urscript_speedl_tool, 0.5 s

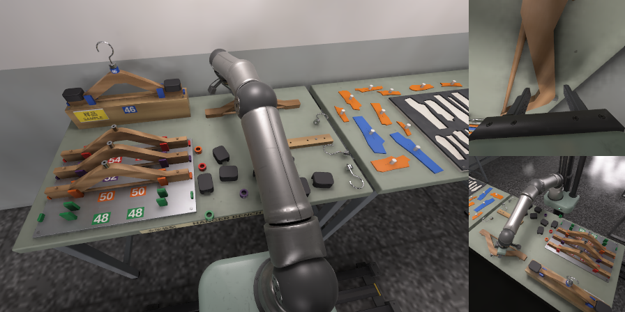R 22 582 803, 33 90 28, -64 0 77, 65. Base. Camera 626, 0 79 62, 100 0 0

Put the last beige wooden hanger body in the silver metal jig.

speedl(in_tool([0.001, 0.001, 0.054, 0.00, 0.00, 0.00]), a=5)
rq_move(104)
set_base([0.000, 0.000, 0.000])
